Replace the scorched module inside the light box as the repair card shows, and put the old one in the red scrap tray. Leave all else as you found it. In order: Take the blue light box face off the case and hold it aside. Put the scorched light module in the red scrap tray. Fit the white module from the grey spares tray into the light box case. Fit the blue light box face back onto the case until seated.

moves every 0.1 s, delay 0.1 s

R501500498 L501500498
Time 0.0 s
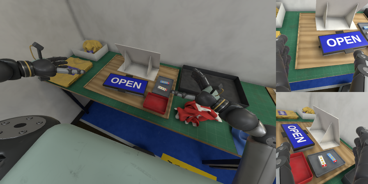C553 R560583329443507582577470556126t500425645i523574647m500574647r477574647e596630217 L417577349547551572585498447126t500576645i523426647m500426647r477426647e379506225

R501498498 L501497498
R501492498e499492506 L501491498e495494508
R501484498e498483506 L500483499e495485509
R501477498e500478507 L500476498e496480508
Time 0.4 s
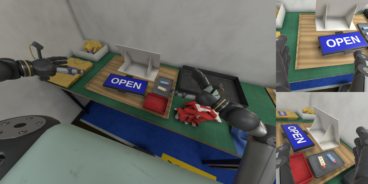C553 R560583329443507582577470556126t500425645i523574647m500574647r477574647e596630217 L417576349547551572585498447126t500576645i523426647m500426647r477426647e379505225

R501474498e503477509 L500474498e497479507
R501477498e502478509 L501476498e496481508
R501479499e500480507 L501479499e495482509
R501480499e499480506 L501480498e495482509
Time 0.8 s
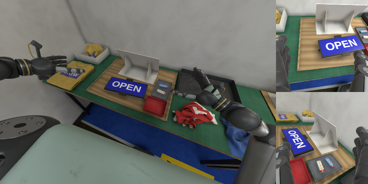C553 R560581329443507582577470556126t500425645i523574647m500574647r477574647e597631218 L417575349547551572585498447126t500576645i523426647m500426647r477426647e380506224

R501481498e498480506 L500480498e495482509
R501482498e497481505 L500481498e495482509
R501486498e495482503 L501486498e493484511
L501493498
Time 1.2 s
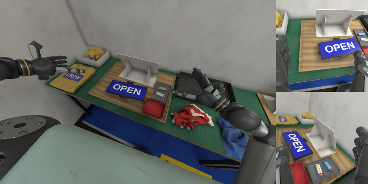C553 R560582329443507582577470556126t500425645i523574647m500574647r477574647e597631218 L417576349547551572585498447126t500576645i523426647m500426647r477426647e380506224

hold
hold
hold
L501499498
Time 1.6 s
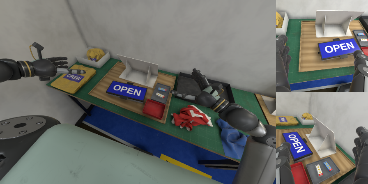C553 R560583329443507582577470556126t500425645i523574647m500574647r477574647e596630217 L417576349547551572585498447126t500576645i523426647m500426647r477426647e379505225

B500500501
B501500507
B503500519
B506500534
B508500547
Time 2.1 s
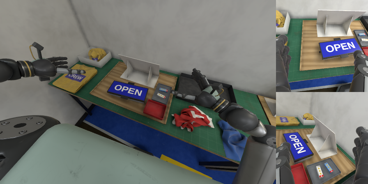C553 R560583329443507582577470556126t500425645i523574647m500574647r477574647e596630219 L417576349547551572585498447126t500576645i523426647m500426647r477426647e379506224

B510501557
B511501564
B512501570
B512501572
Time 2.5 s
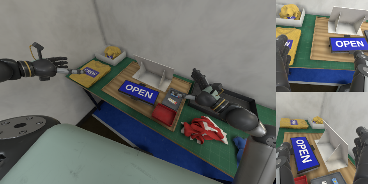C553 R560583329443507582577470556126t500425645i523574647m500574647r477574647e596630220 L417577349547551572585498447126t500576645i523426647m500426647r477426647e379505222

B512501574
B511501569
B511501563
B509501555
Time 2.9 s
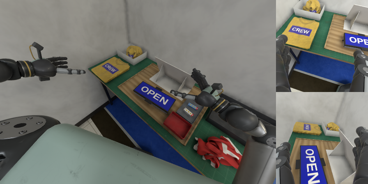C553 R560583329443507582577470556126t500425645i523574647m500574647r477574647e596630217 L417576349547551572585498447126t500576645i523426647m500426647r477426647e379505224

B507500544
B505500532
B503500518
hold
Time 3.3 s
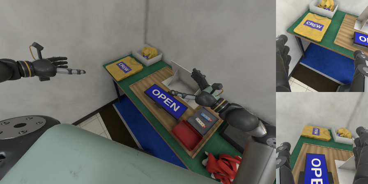C553 R560583329443507582577470556126t500425645i523574647m500574647r477574647e596630217 L417576348547551572584498447126t500576645i523426647m500426647r477426647e379505224

hold
hold
hold
hold
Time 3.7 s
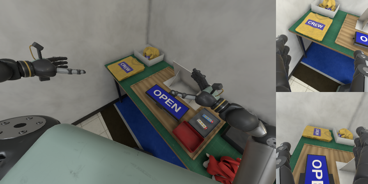C553 R560583329443507582577470556126t500425645i523574647m500574647r477574647e596630217 L417576349547551572585498447126t500576645i523426647m500426647r477426647e379505225

Lt500504497i500489495m500501499r500501499
Lt500500499i500487493m500507502r500512504
Lt500499500i500487493m500508502r500514504
Lt500496501i500487492m500509502r500514504
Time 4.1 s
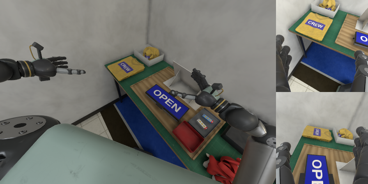C553 R560583329443507582577470556126t500425645i523574647m500574647r477574647e596630217 L417576349547551572585498447126t500577644i523418643m500428647r477429647e379505225

Lt500495501i500487491m500507501r500514503
Lt500496501i500488491m500506501r500515502
Lt500496501i500491493m500506500r500515501
Lt500495501m500505500r500515501
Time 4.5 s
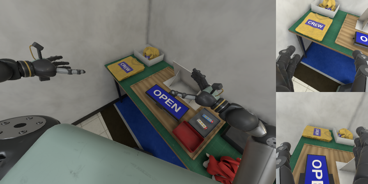C553 R560583329443507582577470556126t500425645i523574647m500574647r477574647e596630217 L417576349547551572585498447117t500572645i523403633m500438649r477447652e379505225

Lt500495501i500496497m500505500r500514500
Lt500495501m500505500r500514499
Lt500495501m500505500r500514499
Lt500495500m500505499r500514498
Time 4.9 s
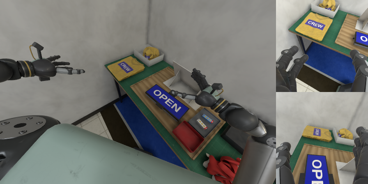C553 R560583329443507582577470556126t500425645i523574647m500574647r477574647e596630217 L417576349547551572585498447105t500567646i523396628m500444649r477465652e379505225

Lt500495500m500504499r500514497
Lt500495500m500504499r500514497
L501499497t500494500m500505499r500513496
L501499496t500494500m500505499r500513495
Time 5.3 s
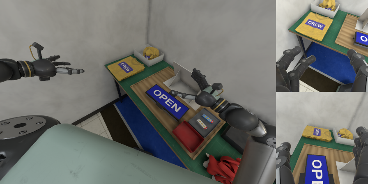C553 R560583329443507582577470556126t500425645i523574647m500574647r477574647e596630217 L417576349547551572585498447092t500561646i523396628m500451648r477484649e379505224

Lt500494500m500504499r500513495
Lt500494499r500513494
Lt500494499r500512494
Lt500494499r500512493
